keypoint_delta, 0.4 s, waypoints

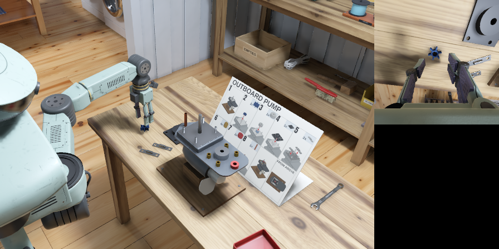R -179 935 1199, 0 100 -1, 74 -1 -68, 52. Base. Camera 1008, 0 63 78, 100 0 0

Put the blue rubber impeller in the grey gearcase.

R501517503501499504500500504 B500500500
